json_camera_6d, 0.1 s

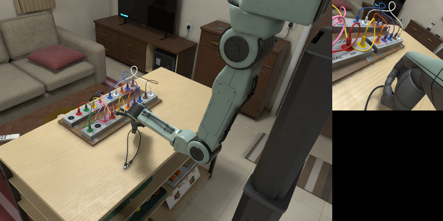R -157 100 1377, -21 75 63, 26 -58 77, 0, tips 22 45 129, 25 61 131, 8 54 76, -13 51 67. Base. Camera 931, 9 -81 -58
{"arm": {"position": [-0.157, 0.100, 1.377], "rotation": [-0.942, -0.325, 0.079, 0.264, -0.580, 0.771], "gripper": 0.000, "thumb": [0.022, 0.045, 0.129], "index": [0.025, 0.061, 0.131], "middle": [0.008, 0.054, 0.076], "ring": [-0.013, 0.051, 0.067]}, "base": [0.000, 0.000, 0.000]}

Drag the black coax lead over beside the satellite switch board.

{"arm": {"position": [-0.152, 0.116, 1.399], "rotation": [-0.943, -0.325, 0.074, 0.262, -0.585, 0.767], "gripper": 0.000, "thumb": [0.023, 0.051, 0.126], "index": [0.027, 0.054, 0.127], "middle": [0.008, 0.054, 0.076], "ring": [-0.013, 0.051, 0.068]}, "base": [0.000, 0.000, 0.000]}
